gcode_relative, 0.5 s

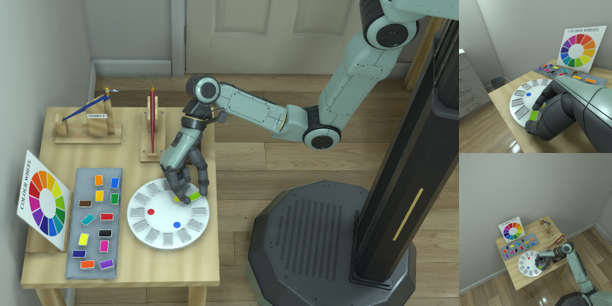R 447 267 30, -45 46 -76, 74 67 -3, 14, tips 21 33 149, 21 79 150, 8 53 82, -14 49 74. Camera 279 1141 1460, 6 -58 -81, -98 -18 6

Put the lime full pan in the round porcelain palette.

G91 G1 X0.0 Y0.1 Z0.5 A0.4 B0.6 C0.0 S15.3
M100 (thumb) -0.6 -6.4 1.5
M100 (index) -0.4 5.7 1.1
